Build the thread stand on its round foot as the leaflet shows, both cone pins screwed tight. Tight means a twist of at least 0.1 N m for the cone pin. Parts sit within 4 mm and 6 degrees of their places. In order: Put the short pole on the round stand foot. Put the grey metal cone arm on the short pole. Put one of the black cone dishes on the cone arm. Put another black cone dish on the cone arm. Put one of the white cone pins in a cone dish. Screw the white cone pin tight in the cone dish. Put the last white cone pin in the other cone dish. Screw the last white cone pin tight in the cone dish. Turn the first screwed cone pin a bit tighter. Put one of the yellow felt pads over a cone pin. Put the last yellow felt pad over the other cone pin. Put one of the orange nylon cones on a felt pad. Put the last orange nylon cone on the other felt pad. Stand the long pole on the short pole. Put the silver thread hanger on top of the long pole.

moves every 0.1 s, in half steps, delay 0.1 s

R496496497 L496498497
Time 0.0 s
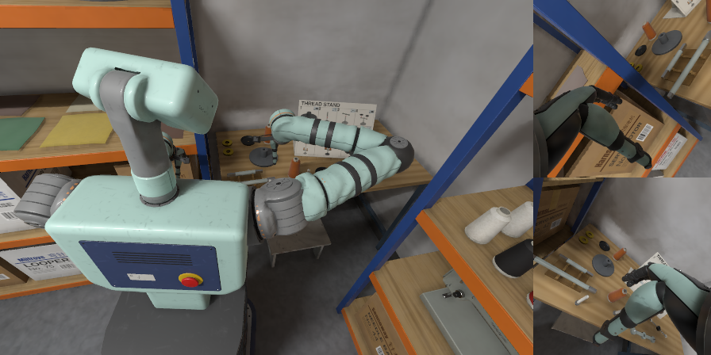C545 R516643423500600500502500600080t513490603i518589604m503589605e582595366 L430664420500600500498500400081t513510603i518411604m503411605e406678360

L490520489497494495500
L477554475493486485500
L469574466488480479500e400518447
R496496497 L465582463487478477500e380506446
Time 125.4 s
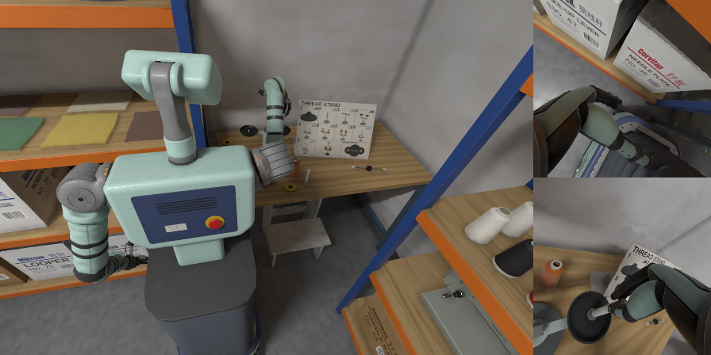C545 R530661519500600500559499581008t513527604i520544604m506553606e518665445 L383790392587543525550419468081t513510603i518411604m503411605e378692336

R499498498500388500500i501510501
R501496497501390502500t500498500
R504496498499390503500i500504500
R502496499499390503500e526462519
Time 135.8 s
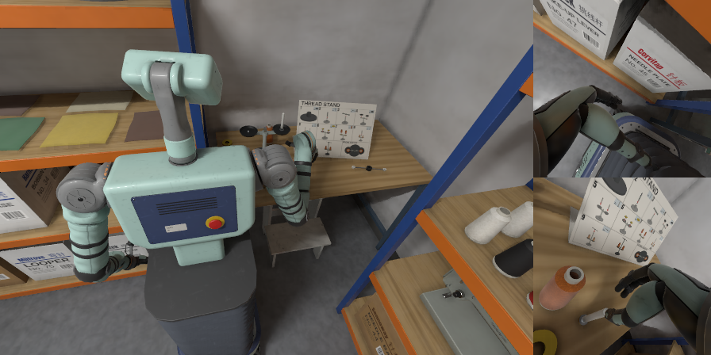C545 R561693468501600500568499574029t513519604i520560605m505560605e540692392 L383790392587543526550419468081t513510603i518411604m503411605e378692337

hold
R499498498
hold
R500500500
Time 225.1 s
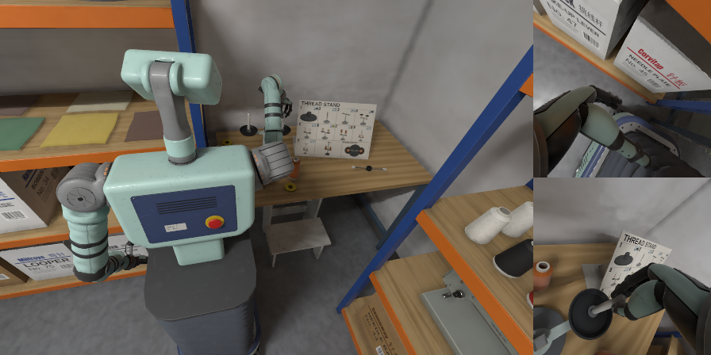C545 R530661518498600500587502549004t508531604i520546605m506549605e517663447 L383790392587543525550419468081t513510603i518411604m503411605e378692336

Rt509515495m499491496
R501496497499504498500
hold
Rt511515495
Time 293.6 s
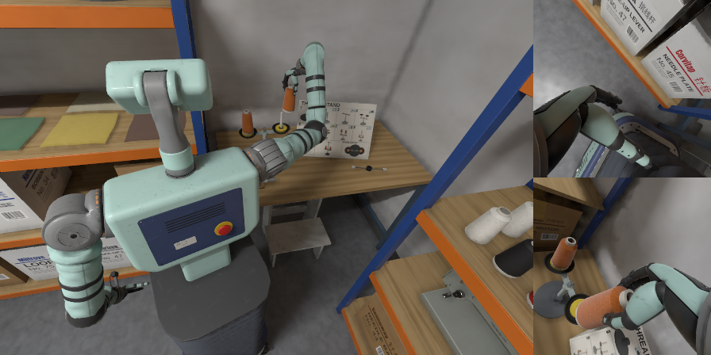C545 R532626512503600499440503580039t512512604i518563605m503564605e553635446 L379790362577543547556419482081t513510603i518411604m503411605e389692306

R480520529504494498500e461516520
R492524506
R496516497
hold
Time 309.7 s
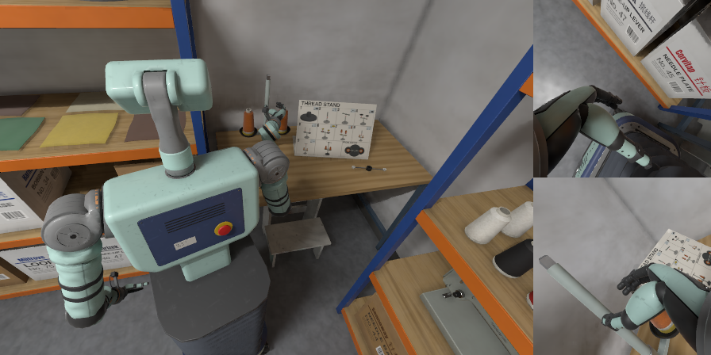C545 R515641504458501591591501542044t513511605i518567605m504567605e524693403 L379790361577543547556419482081t513510603i518411604m503411605e389692307

hold
hold
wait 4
B499497500
B496487500
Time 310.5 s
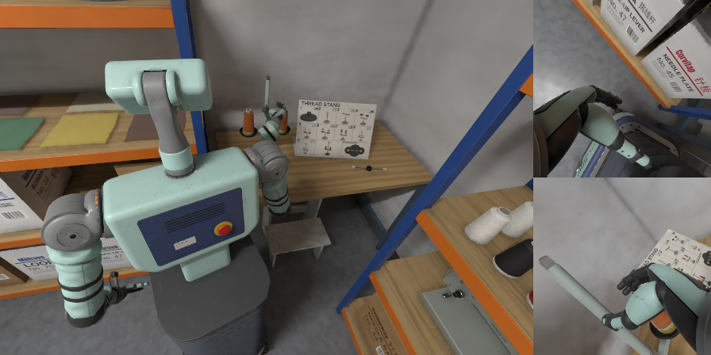C545 R515641504458501591591500542044t513511605i518568605m504567605e524693404 L379790361577543547556419482081t513510603i518411604m503411605e389692307

R506498499 B491474500
R516502501501500502500 B486462500
B483453500
B482447500
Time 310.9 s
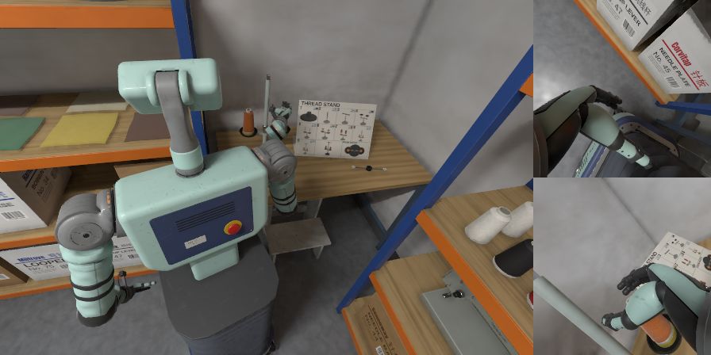C545 R525641506458501591591500542044t513511605i518568605m504567605e536693405 L390791363577543547556419482081t513510603i518411604m503411605e400692308

B481445500
R496496500 B482447500
B483452500
B486461500
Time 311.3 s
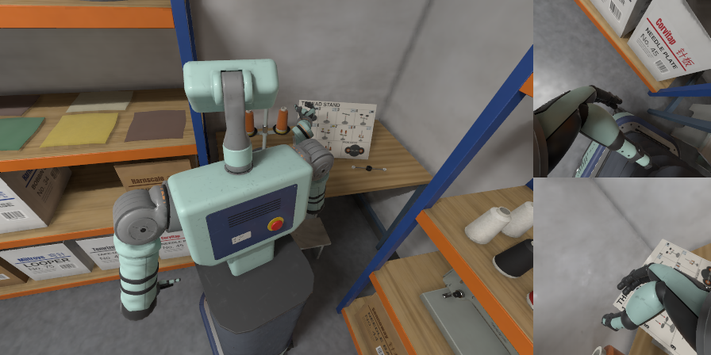C545 R551642510458500591591501542044t513511605i518568605m504567605e560693409 L415790367577543547556419482081t513510603i518411604m503411605e424692312

B490472500
B495485500
hold
hold
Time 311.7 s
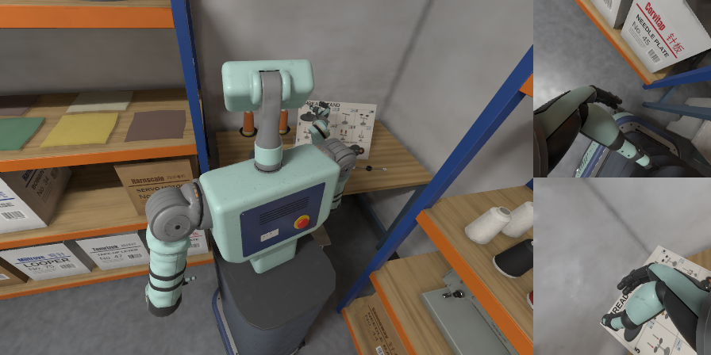C545 R566642511458500591591501542044t513511605i518568605m504567605e573693411 L429790369577544547557420482081t513510603i518411604m503411605e438692314

hold
hold
hold
hold
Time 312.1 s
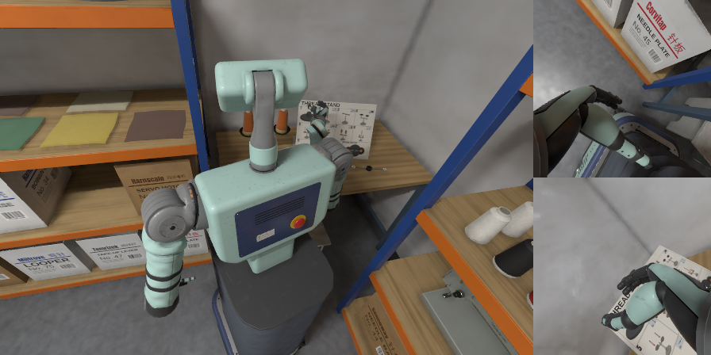C545 R563641511458500591591500542044t513511605i518568605m504567605e573693411 L428790369577543547556419482081t513510603i518411604m503411605e438692314

hold
hold
R519496518497496493500t500499500i500501500m500501500
R545494539491490485500
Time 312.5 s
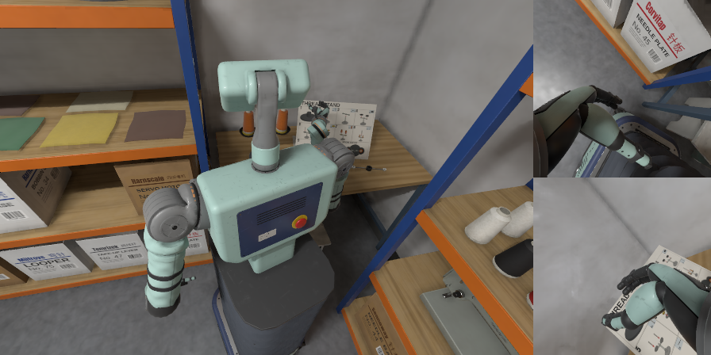C545 R564641511458500591591500542044t513511605i518568605m504567605e573693411 L428790369577543547556419482081t513510603i518411604m503411605e438692314

R566494556485486478500e605448537
R580494567482484475500e622428538
R585492569481484474500e619412533
R585490564482484471500e611398526
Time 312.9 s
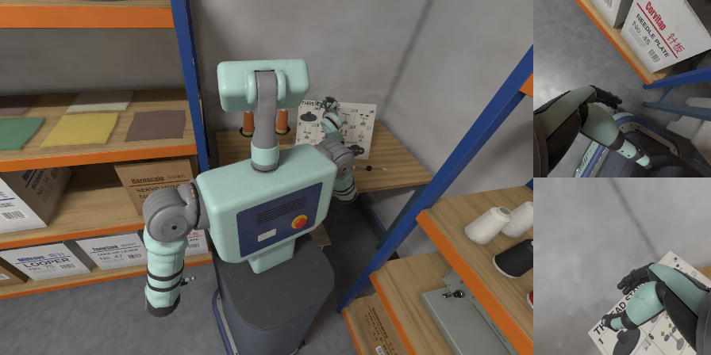C545 R577642523450516585585492551046t513510605i518568605m504568605e594683418 L428790369577543547556419482081t513510603i518411604m503411605e438692314

R592490554482482471500
R600492544480482472500
R606490528480484472500
R607490512482484471500
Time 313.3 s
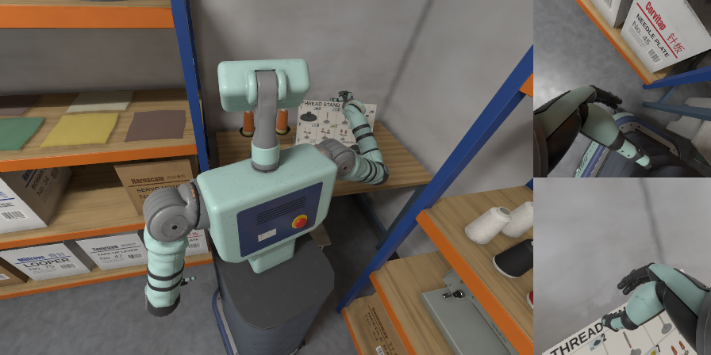C545 R597642536445539574575483564046t513510605i518568605m504568605e617658421 L428790369577543547556419482081t513510603i518411604m503411605e437692314

R606498495482484471500
R600510482482484471500e526424486
R586530471482484471500e510476489
R574552464482484471500
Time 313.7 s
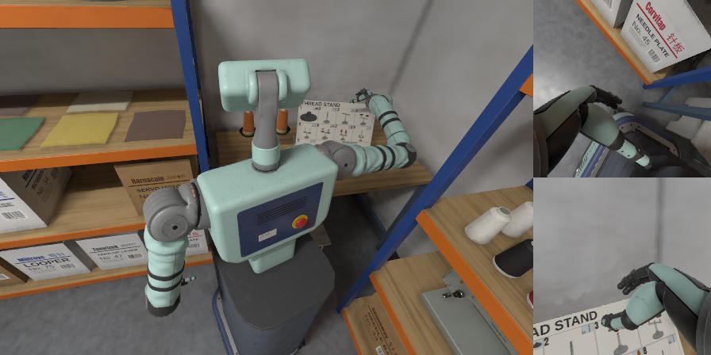C545 R620644535447560560562478576046t513510605i518568605m504568605e627635418 L428790369577543547556419482081t513510603i518411604m503411605e438692314

R562568458482484471500
R550576457482482471500
R539580455480482472500
R532582454480484472500
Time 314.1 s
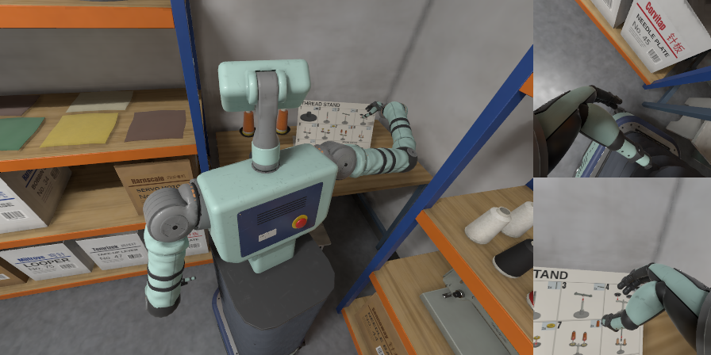C545 R635659526455578544546478586046t513510605i518568605m504568605e627639415 L428790369577543547556419482081t513510603i518411604m503411605e437692314

R530584455482484471500
R528586456482482471500
R525588455480482472500
R524588456480484472500
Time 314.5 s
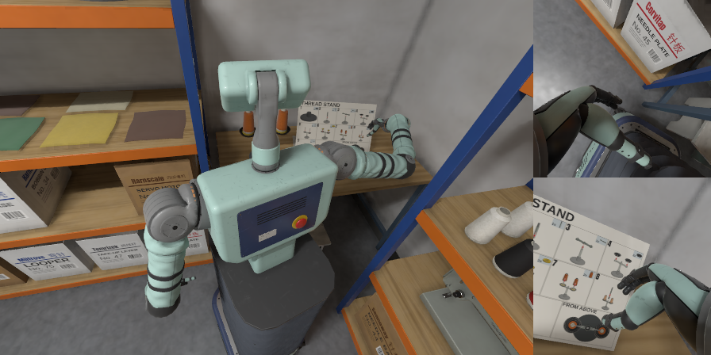C545 R642679515469591527530483594046t513510605i518568605m504568605e627644412 L428790369577543547556419482081t513510603i518411604m503411605e437692314

R524588456480484472500
R524584456483484473500
R519576460485486476500
R516564468485488478500
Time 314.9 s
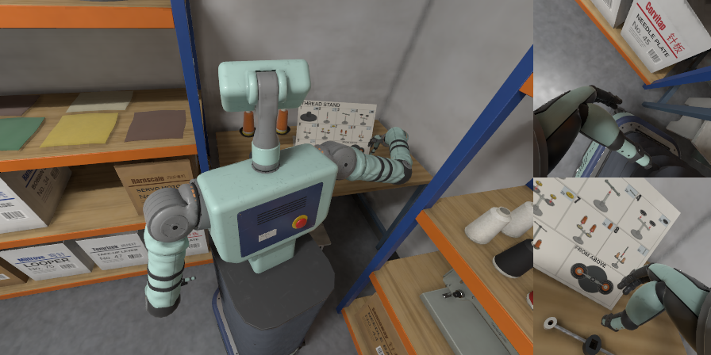C545 R648700505487599510514492599046t513510605i518568605m504568605e625649410 L428790369577543547556419482081t513510603i518411604m503411605e438692314

R512548474488490484500
R509534481492492488500
R504518489497496493500
R502502495498500496500
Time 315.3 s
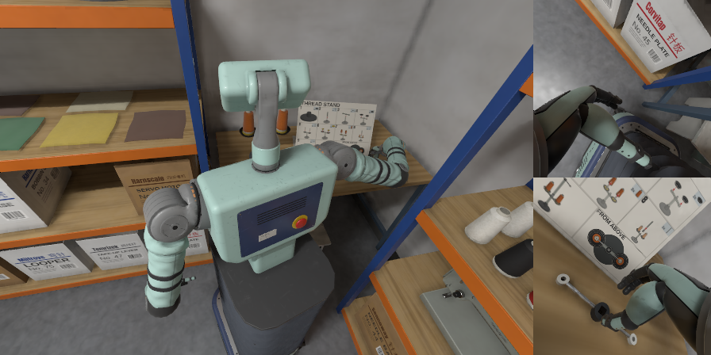C545 R652712499499600501506499600046t513510605i518568605m504568605e624653410 L428790369577543547556419482081t513510603i518411604m503411605e438692314

hold
hold
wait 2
R497496499
R496496500
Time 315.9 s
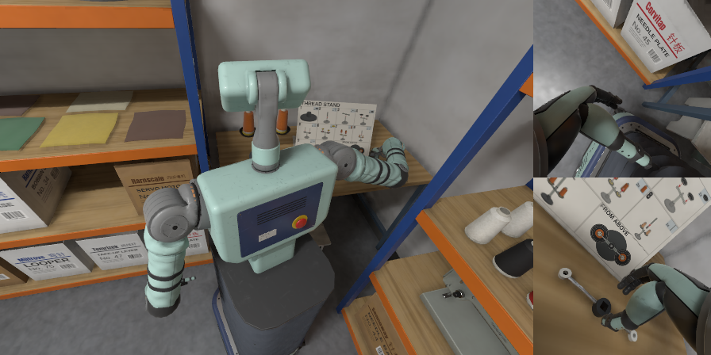C545 R652713498500600500506500600046t513510605i518568605m504568605e624653410 L428790369577543547556419482081t513510603i518411604m503411605e438692314

hold
hold
R500510500
R500526500
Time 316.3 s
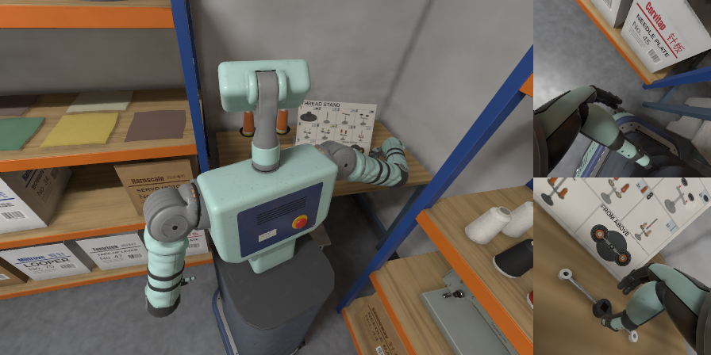C545 R652713498500600500506500600046t513510605i518568605m504568605e624653410 L428790369577543547556419482081t513510603i518411604m503411605e438692314

R500536500
R500536500500500500500
R497528499
R497514499
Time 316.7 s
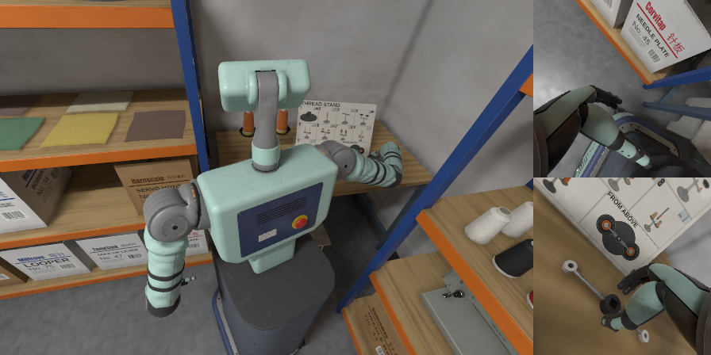C545 R652720499500600500506500600046t513510605i518568605m504568605e621657413 L428790369577543547556419482081t513510603i518411604m503411605e438692314

R499504498500500500500
hold
hold
Rt500503500i500497500m500497500
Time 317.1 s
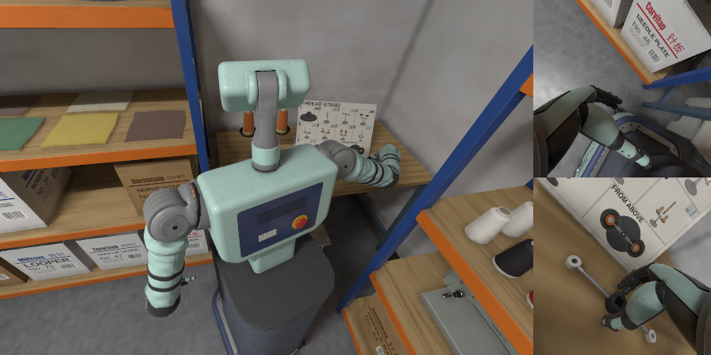C545 R652723499500600500505500600046t513510605i518568605m504568605e620658414 L428790369577543547556419482081t513510603i518411604m503411605e438692314

Rt500505500i500495500m500495500
Rt500505500i500495500
Rt500505500i500495500m500495500
Rt500504500i500495500m500495500
Rt500504500i500495500m499495500
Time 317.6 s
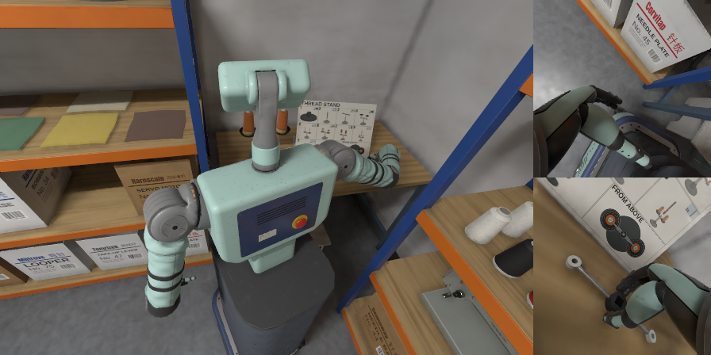C545 R652723499500600500505500600035t513515605i518563605m504563605e620658414 L428790369577543547556419482081t513510603i518411604m503411605e438692314

Rt500504500i500495500m499495500
Rt500505500i500495500m500495500
Rt500505500i500495500m500495500
Rt500502500i500499500m500499500
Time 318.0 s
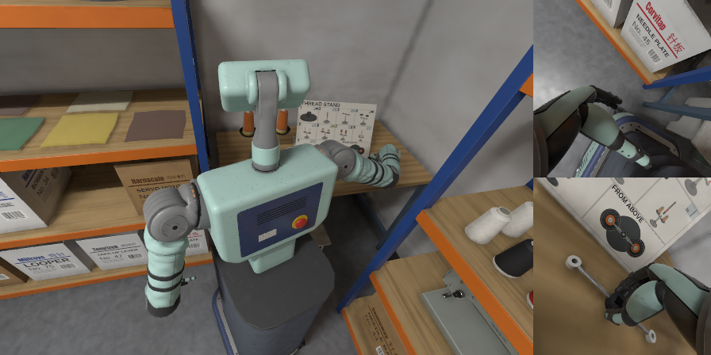C545 R652723499500600500505500600026t513519605i518557605m503557605e620658414 L428790369577543547556419482081t513510603i518411604m503411605e438692314

Rt500507498i500496499m500499499
Rt501512497i499493498m500497499
Rt501515496i499492497m500496498
Ri499492497
Ri500490497m501494498
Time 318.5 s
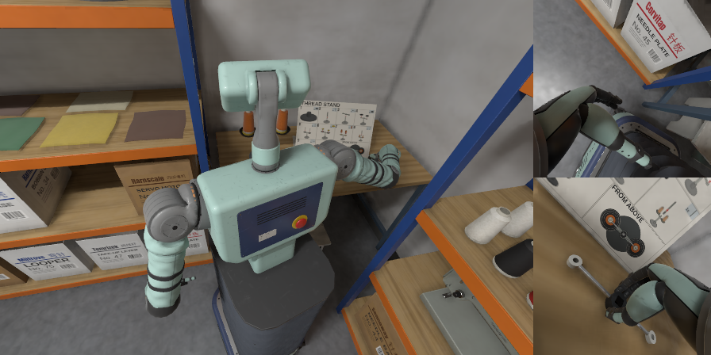C545 R652723499500600500505500600023t513521604i518556605m503557605e620658414 L428790369577543547556419482081t513510603i518411604m503411605e438692314

hold
hold
R497470499
R495440503
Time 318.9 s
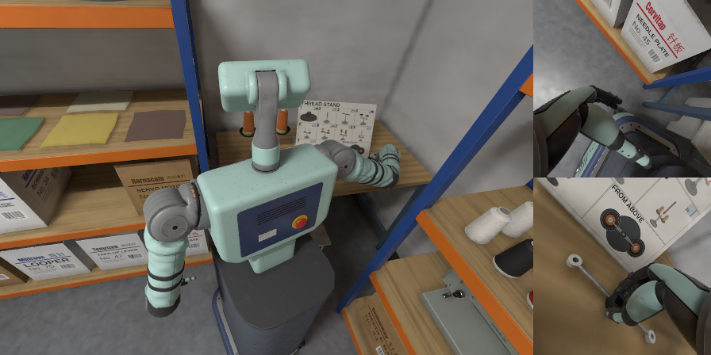C545 R652723499500600500505500600022t513521604i519556605m504556605e620658414 L428790369577543547556419482081t513510603i518411604m503411605e438692314

R481424516500498500500
R463416530
R453414542500496500500
R447416547
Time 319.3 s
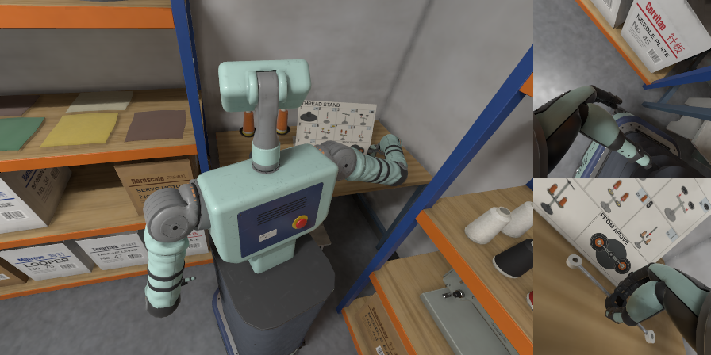C545 R648708503500600500505500600022t513521604i519555605m504556605e624651412 L428790368577543547556419482081t513510603i518411604m503411605e438692314

R447418547500496500500
R447418547501494502500
R445418548501494502500
R447416547500496500500
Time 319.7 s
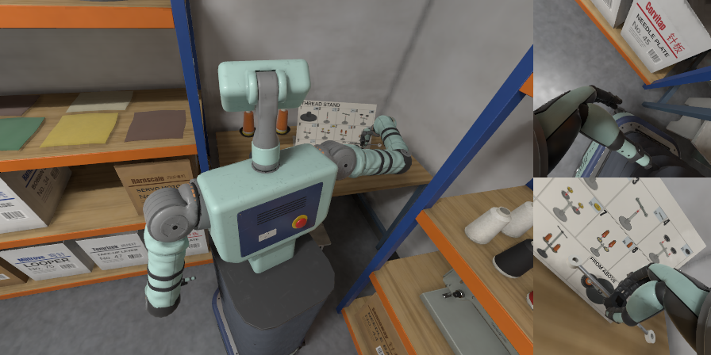C545 R637691513500600500501500600022t513521604i519555605m504556605e625641419 L428790369577543547556419482081t513510603i518411604m503411605e437692314

R447416547500496500500
R447418547
R447416547501496502500
R446416545500494500500
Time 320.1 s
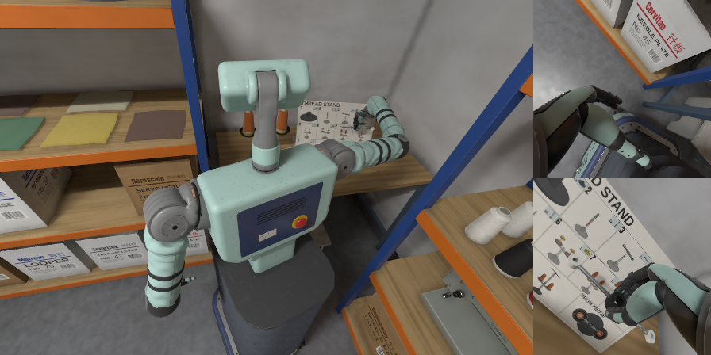C545 R625673525500600500499500600022t513521604i519555605m504556605e623632429 L428790369577543547556419482081t513510603i518411604m503411605e438692314

R446416545
R449416546503496501500
R449418546503496501500
R446418545500496500500
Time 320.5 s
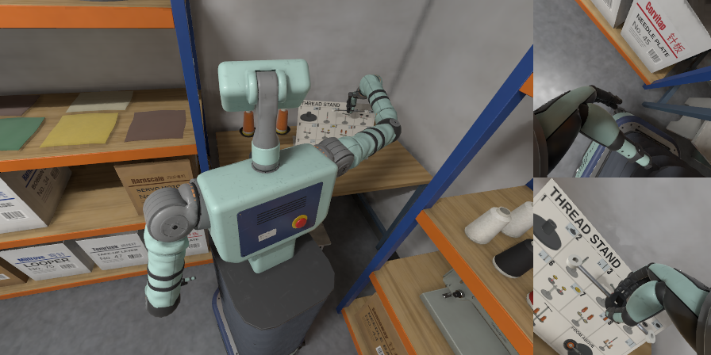C545 R614655535500600500495500600022t513521604i519555605m504556605e616624441 L428790369577543547556419482081t513510603i518411604m503411605e438692314

R444418546502496499500
R440418546503496501500
R437418545503496501500
R434420544502496499500
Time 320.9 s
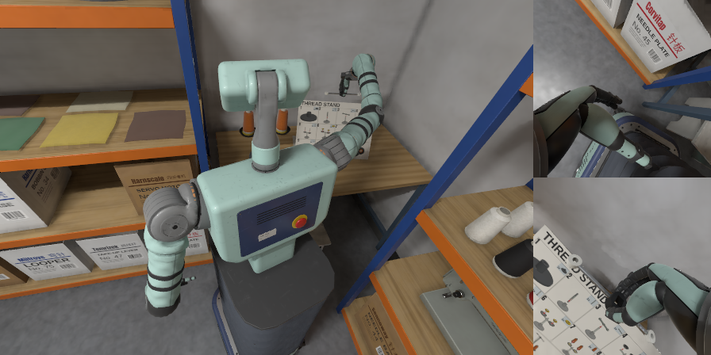C545 R602639546500600499492501600022t513521604i519555605m504556605e602619455 L428790369577543547556419482081t513510603i518411604m503411605e438692314

R425430537502496499500
R416442528502496499500
R409456503502496499500
R404468474502496499500
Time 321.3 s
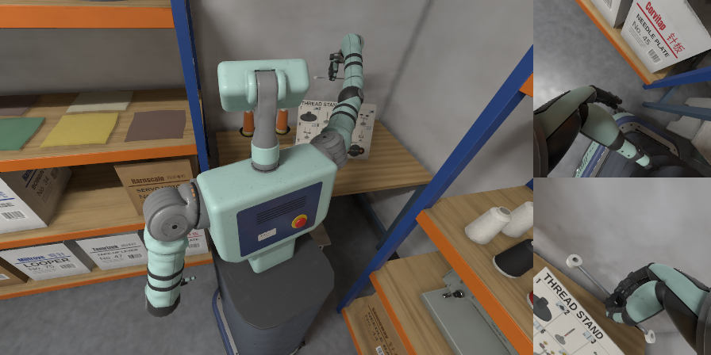C545 R586625555499600499489501599022t513521604i519555605m504556605e583607466 L428790369577543547556419482081t513510603i518411604m503411605e438692314

R407472457502496499500
R410470449501496502500
R408468446499494503500
R408468446
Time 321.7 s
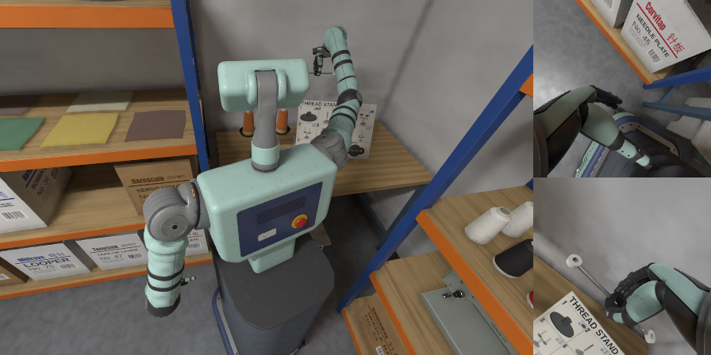C545 R565618548501600500487500599022t513521604i519555605m504556605e585612465 L428790369577543547556419482081t513510603i518411604m503411605e438692313

R409466443498496501500t502515496i499491498
R411466442498494501500
R413466441
R413466441499496503500
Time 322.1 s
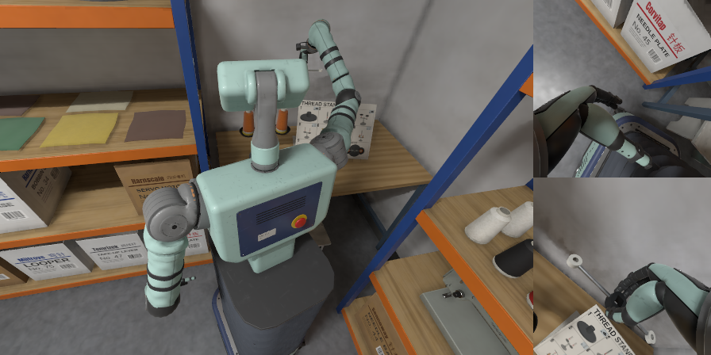C545 R545612537501600500483500599022t514521604i518556605m504556605e583612466 L428790369577543547556419482081t513510603i518411604m503411605e438692314

R413466441499494503500
R413466441498494501500
R413468441498496501500
R418468443498496501500
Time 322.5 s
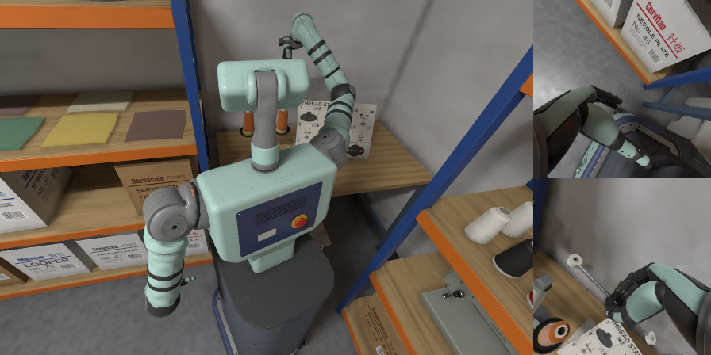C545 R526605525501600500480500598022t514521604i518556605m504556605e577607468 L428790369577543547556419482081t513510603i518411604m503411605e438692314

R429476451
R442488461500496500500
R466508474
R488522488
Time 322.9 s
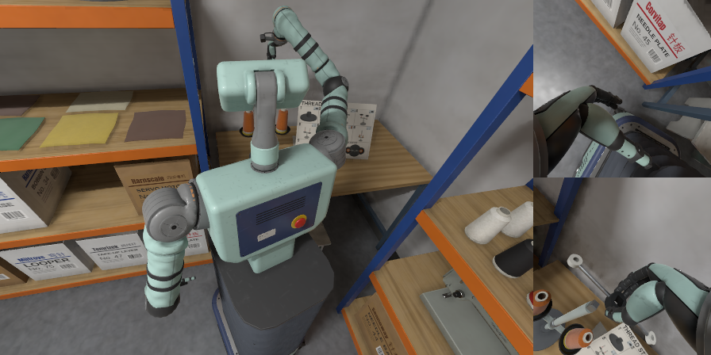C545 R510600515501600500478500597022t514521604i518556605m504556605e569601469 L428790369577543547556419482081t513510603i518411604m503411605e438692314

R498516496499500503500
hold
hold
Rt500514496
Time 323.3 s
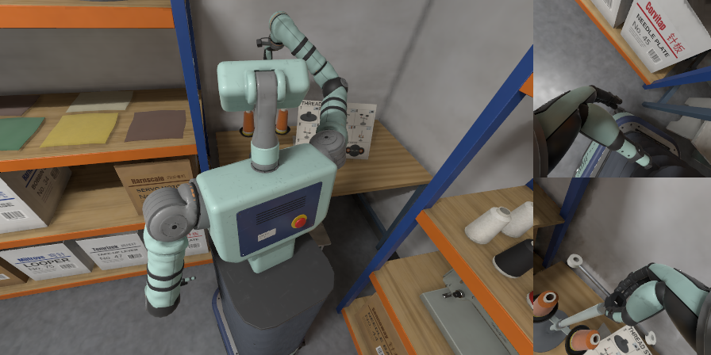C545 R508604514500600500477500597022t514521604i518556605m504556605e570603469 L428790369577543547556419482081t513510603i518411604m503411605e438692314

hold
hold
R504498498
R505498496
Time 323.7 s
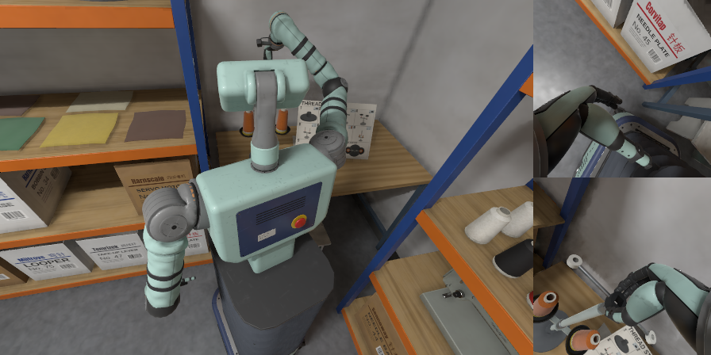C545 R508604514500600500477500597022t514521604i518556605m504556605e570603469 L428790369577543547556419482081t513510603i518411604m503411605e438692314

hold
R501496497
hold
hold
R500504500
